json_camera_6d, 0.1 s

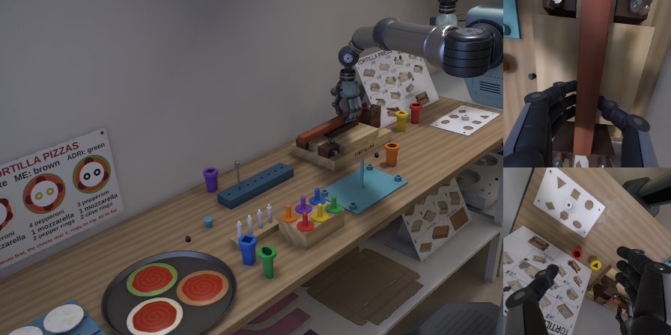R 730 -445 2054, 8 88 47, -14 48 -87, 90, tips 0 -54 145, 23 53 146, 0 53 146, -23 53 147. L 360 -195 2068, 2 91 41, -67 -29 68, 24, tips 0 21 144, 23 -21 146, 0 -21 146, -23 -21 146. Base. Camera 949, -8 -88 -47
{"right": {"position": [0.730, -0.445, 2.054], "rotation": [0.987, -0.001, -0.163, -0.142, 0.479, -0.866], "gripper": 0.090, "thumb": [0.000, -0.054, 0.145], "index": [0.023, 0.053, 0.146], "middle": [0.000, 0.053, 0.146], "ring": [-0.023, 0.053, 0.147]}, "left": {"position": [0.360, -0.195, 2.068], "rotation": [-0.740, 0.285, -0.610, -0.673, -0.289, 0.681], "gripper": 0.024, "thumb": [0.000, 0.021, 0.144], "index": [0.023, -0.021, 0.146], "middle": [0.000, -0.021, 0.146], "ring": [-0.023, -0.021, 0.146]}, "base": [0.000, 0.000, 0.000]}

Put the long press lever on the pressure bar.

{"right": {"position": [0.730, -0.445, 2.054], "rotation": [0.987, -0.002, -0.164, -0.143, 0.479, -0.866], "gripper": 0.090, "thumb": [0.000, -0.054, 0.145], "index": [0.023, 0.053, 0.146], "middle": [0.000, 0.054, 0.146], "ring": [-0.023, 0.052, 0.147]}, "left": {"position": [0.363, -0.196, 2.070], "rotation": [-0.740, 0.282, -0.611, -0.673, -0.289, 0.681], "gripper": 0.009, "thumb": [0.000, -0.005, 0.132], "index": [0.023, -0.005, 0.141], "middle": [0.000, -0.006, 0.141], "ring": [-0.023, -0.006, 0.141]}, "base": [0.000, 0.000, 0.000]}
